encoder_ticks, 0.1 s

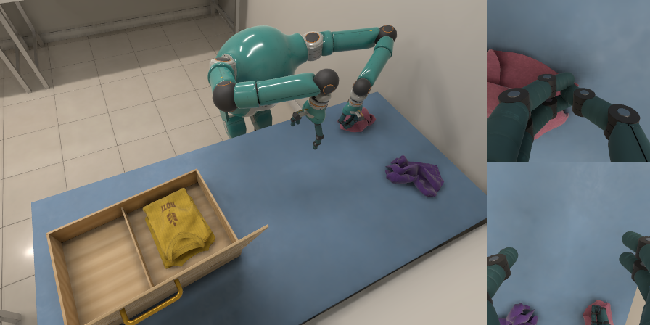R joints 135 57 -75 88 -66 105 65, 499 -110 275, -2 -1 -100, -100 1 2, 105, tips 0 -61 146, 12 61 147, -12 61 147. L joints 113 90 -92 130 -89 75 -41, 407 275 40, 2 5 -100, -26 -96 -6, 0, tips 0 1 144, 12 -3 146, -12 -1 146. Torso joints 385. Base. Camera 946 -669 1030, -48 32 -82, 49 87 5
3583,2699,1193,3049,1301,3239,2788,105,0,-61,146,12,61,147,-12,61,147,3338,3070,998,3528,1038,2906,1584,0,0,1,144,12,-3,146,-12,-1,146,385,0,0,2048

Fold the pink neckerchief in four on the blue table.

3583,2699,1193,3049,1301,3239,2788,105,0,-61,146,12,61,147,-12,61,147,3338,3070,998,3527,1037,2906,1584,0,0,5,144,12,-4,147,-12,-5,147,385,0,0,2048
